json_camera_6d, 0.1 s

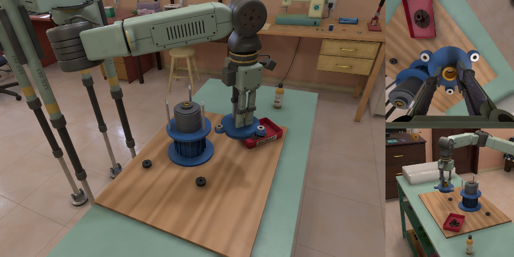R 123 -33 672, 6 81 58, 36 53 -77, 29. Base. Camera 572, -6 -81 -58
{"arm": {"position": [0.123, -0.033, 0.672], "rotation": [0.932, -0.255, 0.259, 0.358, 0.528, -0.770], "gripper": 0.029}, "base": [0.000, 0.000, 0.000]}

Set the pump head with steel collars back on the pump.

{"arm": {"position": [0.104, -0.083, 0.647], "rotation": [0.932, -0.255, 0.258, 0.358, 0.526, -0.771], "gripper": 0.000}, "base": [0.000, 0.000, 0.000]}
